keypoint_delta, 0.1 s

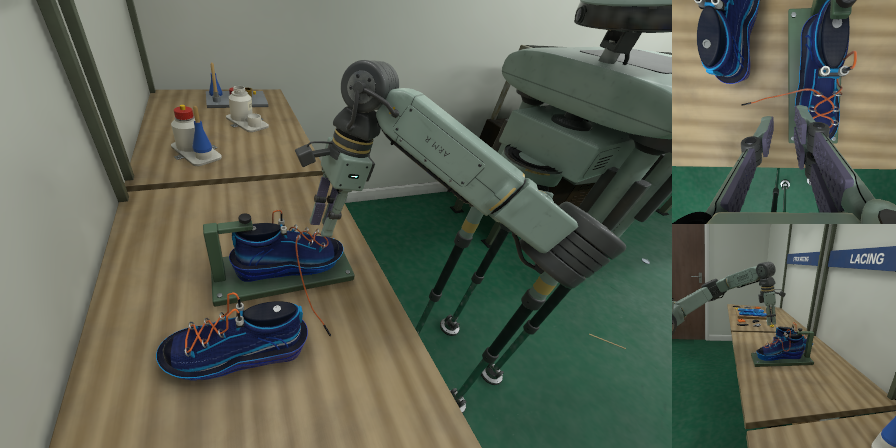R 19 381 464, -18 98 -10, -30 4 95, 24. Base. Camera 577, 6 64 77, 100 -10 0

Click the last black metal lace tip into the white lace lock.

R482511466527505516541503519 B500500500
